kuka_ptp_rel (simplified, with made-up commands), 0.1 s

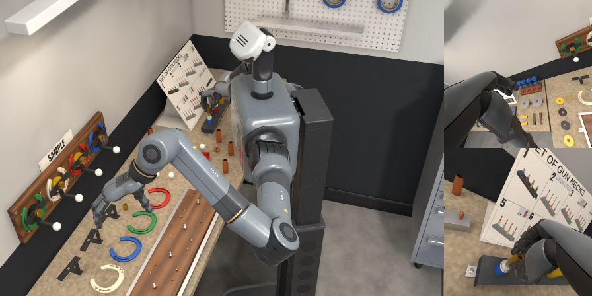R joints -48 26 36 104 36 -42 20, 150 -691 969, 2 -3 -100, 62 -79 3, 10, tips 17 34 123, 25 61 124, 6 60 124, -13 42 57. L joints 14 85 27 123 86 -96 34, 472 380 1430, 0 0 -100, -100 0 0, 96, tips 17 13 122, 29 -106 123, 6 -107 125, -18 -107 121. Torso joints 857. Base. Camera 333 1279 2318, -9 -77 -63, -99 14 -3

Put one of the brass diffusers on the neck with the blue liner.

R: PTP_REL {A1 0.33, A2 -0.10, A3 -0.26, A4 -0.54, A5 -0.22, A6 0.34, A7 -0.14}
R: GRIP(0.0)
